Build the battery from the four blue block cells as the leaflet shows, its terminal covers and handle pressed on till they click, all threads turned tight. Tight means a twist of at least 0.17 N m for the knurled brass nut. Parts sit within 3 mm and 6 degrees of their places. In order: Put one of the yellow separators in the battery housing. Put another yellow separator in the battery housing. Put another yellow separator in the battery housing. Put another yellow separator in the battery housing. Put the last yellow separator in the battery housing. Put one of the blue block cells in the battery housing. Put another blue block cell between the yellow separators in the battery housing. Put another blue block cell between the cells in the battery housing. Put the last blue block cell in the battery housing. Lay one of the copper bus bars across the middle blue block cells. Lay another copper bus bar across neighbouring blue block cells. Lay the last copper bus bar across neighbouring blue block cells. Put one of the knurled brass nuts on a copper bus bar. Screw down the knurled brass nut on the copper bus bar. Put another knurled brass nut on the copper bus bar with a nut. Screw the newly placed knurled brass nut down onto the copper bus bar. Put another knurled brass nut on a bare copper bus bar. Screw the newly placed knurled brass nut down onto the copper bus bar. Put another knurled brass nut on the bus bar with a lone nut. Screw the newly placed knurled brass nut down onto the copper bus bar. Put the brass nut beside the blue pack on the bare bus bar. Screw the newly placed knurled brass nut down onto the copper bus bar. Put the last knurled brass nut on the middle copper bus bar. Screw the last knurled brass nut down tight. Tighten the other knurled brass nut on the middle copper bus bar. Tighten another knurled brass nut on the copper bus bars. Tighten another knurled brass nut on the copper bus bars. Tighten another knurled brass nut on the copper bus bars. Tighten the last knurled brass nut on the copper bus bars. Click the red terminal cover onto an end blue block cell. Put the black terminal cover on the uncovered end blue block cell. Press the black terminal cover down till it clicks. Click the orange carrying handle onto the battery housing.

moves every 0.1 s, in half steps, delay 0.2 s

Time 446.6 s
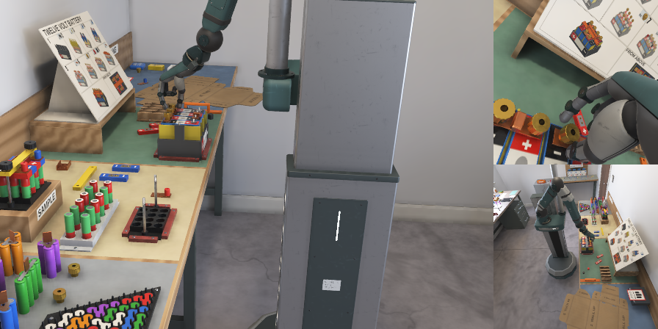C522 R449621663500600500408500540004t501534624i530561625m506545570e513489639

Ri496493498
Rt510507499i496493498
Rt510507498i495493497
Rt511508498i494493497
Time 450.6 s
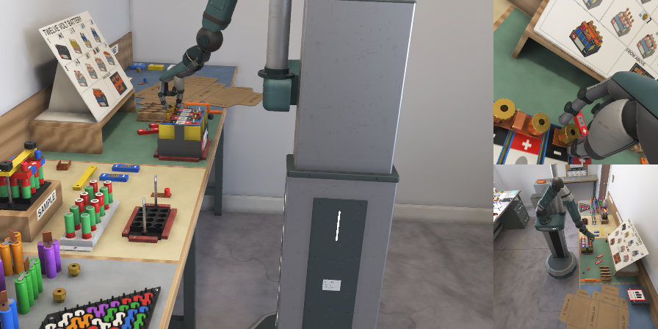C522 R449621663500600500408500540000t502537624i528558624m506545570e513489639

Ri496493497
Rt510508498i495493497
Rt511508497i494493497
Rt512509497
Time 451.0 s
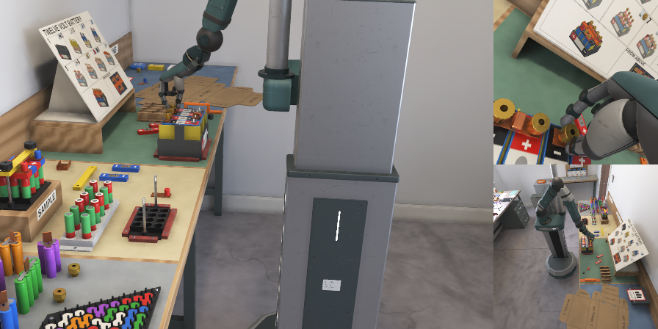C522 R449621663500600500408500540000t504537624i525559625m506545570e513489639

Rt512510496i495491496
Rt511512496
Ri498489497
Rt504500500i498501500
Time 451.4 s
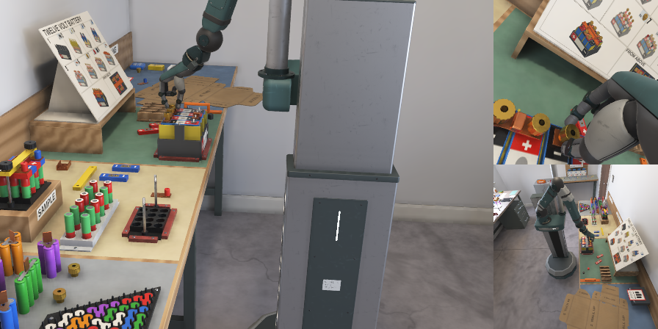C522 R449621663500600500408500540005t510533624i519562625m506545570e513489639

Rt503497500i499504500
Rt502496500i499504500
Rt498497500i502503500
Rt491499500i508500500
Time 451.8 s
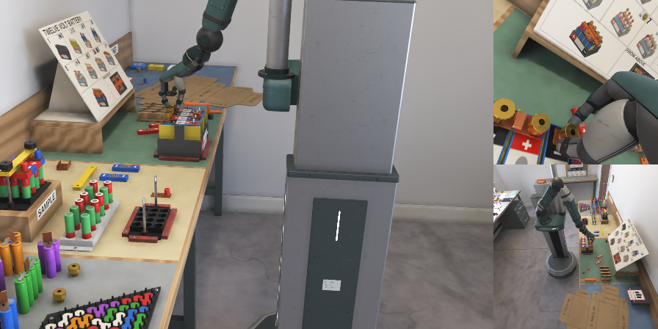C522 R449621663500600500408500540009t515531624i515565625m506545570e513489639

Rt486504500i512496500
Rt486507500i512494500
Rt493508499i506493499
Rt502510499i499491498
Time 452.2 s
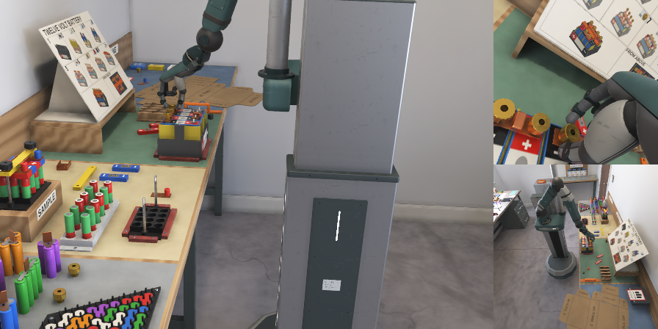C522 R449621663500600500408500540011t508530625i523566625m506545570e513489639

Rt509511498i495489497
Rt510511498i495489497
Rt510507499i496493498
Rt510507499i496493498
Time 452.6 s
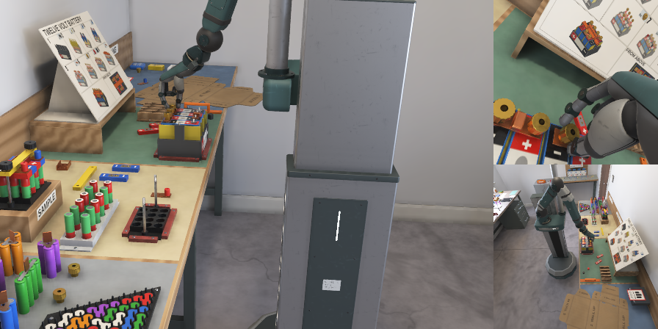C522 R449621663500600500409500540000t502538624i527558624m506545570e513489639

Rt511507498i495493497
Ri494493497
Rt512509497
Rt512510496i495492496
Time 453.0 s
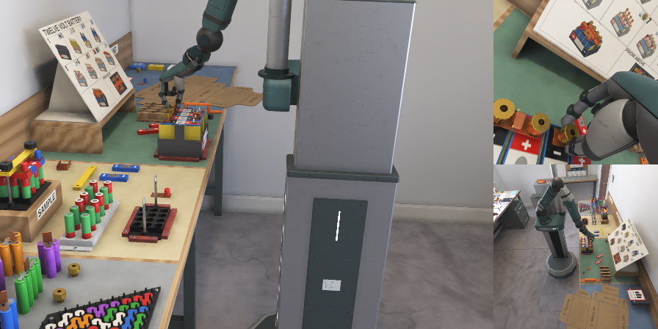C522 R449621663500600500408500540001t505536624i524560625m506545570e513489639

Rt512511496i496491496
Rt510512496
Ri499489497
Rt503498500i499502500
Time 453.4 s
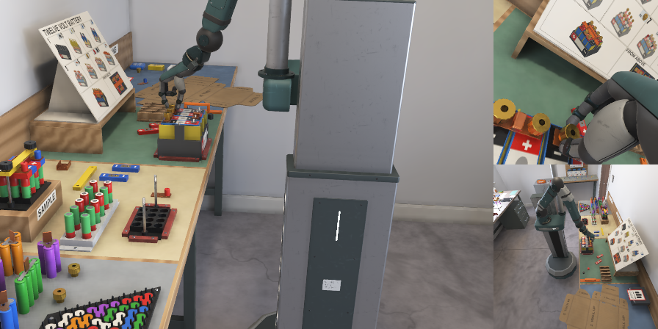C522 R449621663500600500408500540006t513533624i517563625m506545570e513489639

Rt502495500i499505500
Rt500496500
Rt494498500i505502500
Rt488502500i511498500
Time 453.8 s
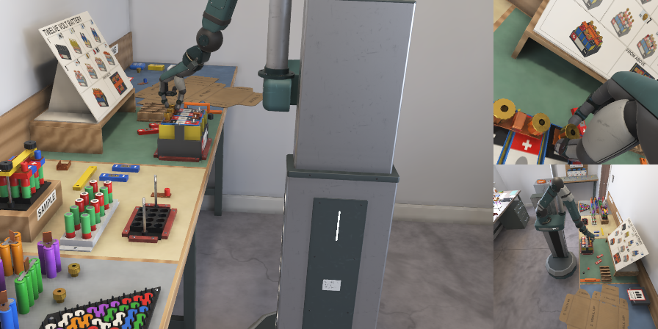C522 R449621663500600500408500540011t516530624i515567625m506545570e513489639

Rt485506500i513494500
Rt490508500i509493500
Rt499509499i502492499
Rt506511499i496490498
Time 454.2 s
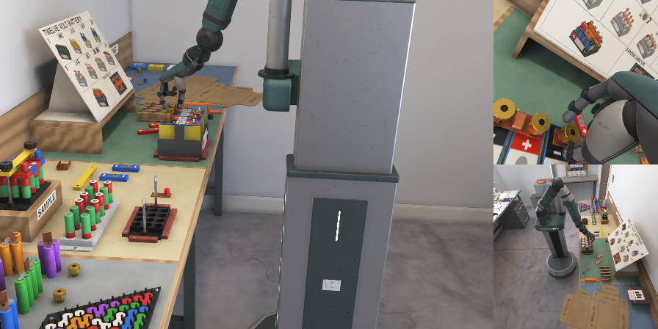C522 R449621663500600500408500540008t502532625i528564625m506545570e513489639

Rt509512498i494488497
Rt510507499i495492498
Rt510507499
Ri496493497
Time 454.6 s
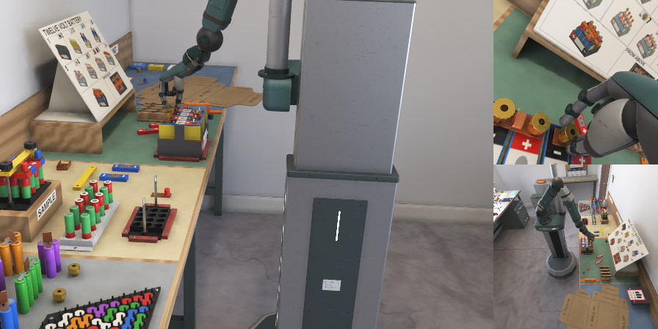C522 R449621663500600500409500540000t503538624i527558625m506545570e513489639

Rt511508497i495493496
Rt512509497i495493496
Rt512509496i495492496
Rt511511496i495491496
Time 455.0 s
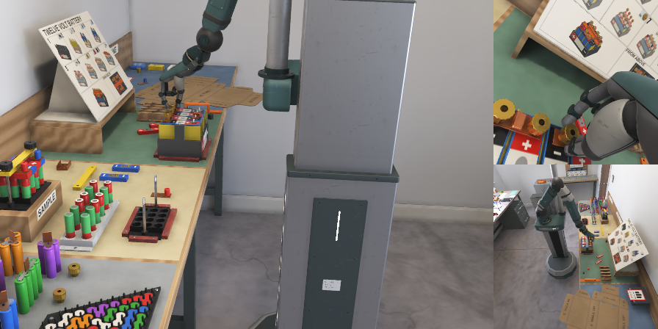C522 R449621663500600500408500540002t505535624i523561625m506545570e513489639

Rt510512496i496490497
Rt509512496
Rt504499500i499501500
Rt502496500i499504500
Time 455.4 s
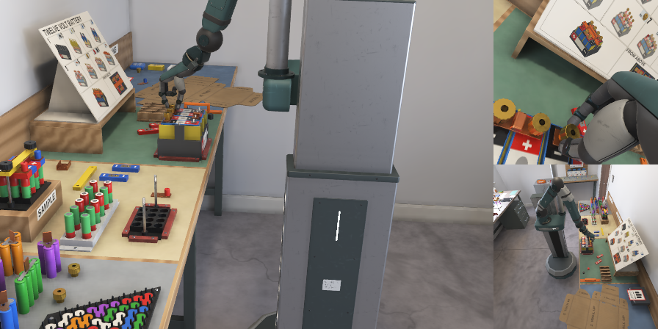C522 R449621663500600500408500540006t513533624i516563625m506545570e513489639

Rt501496500
Rt496497500i503503500
Rt490500500i509500500
Rt486505500i513496500
